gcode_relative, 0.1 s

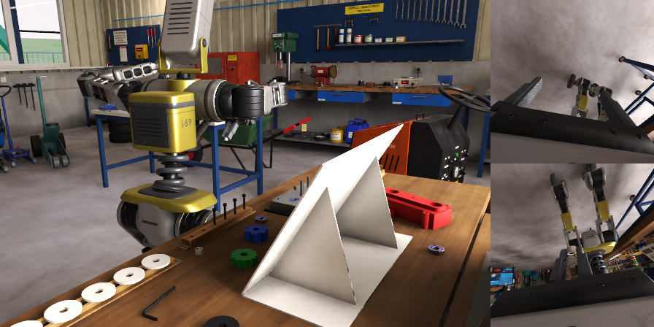R 379 64 117, -70 5 -71, -8 -100 1, 17. L 330 329 186, 0 0 -100, 18 -98 0, 110. Base. Camera -971 -798 412, 84 48 -25, 50 -87 -2

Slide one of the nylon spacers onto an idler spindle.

T1 G91 G1 X0.0 Y0.0 Z0.0 A0.0 B0.0 C0.0 S0.5
M100 (base) 20.5 0.2 0.5
